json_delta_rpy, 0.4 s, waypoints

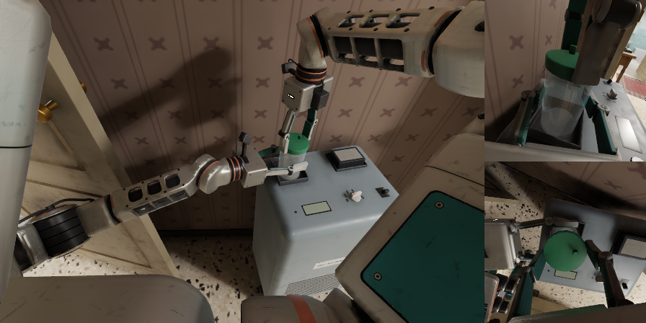R 685 -382 853, -1 1 -100, 58 -81 -2, 76. L 688 -388 784, 38 -91 -17, -92 -38 -1, 68. Camera 192 -226 1280, 70 -2 -72, -2 -100 0

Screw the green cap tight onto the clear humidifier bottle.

{"right": {"position": {"x": -0.1, "y": -0.4, "z": -1.8}, "rotation": {"roll": -0.6, "pitch": -0.5, "yaw": -46.9}, "grip": 0.46}, "left": {"position": {"x": 0.6, "y": -0.5, "z": 0.3}, "rotation": {"roll": 0.7, "pitch": 0.2, "yaw": 0.0}, "grip": 0.40}}
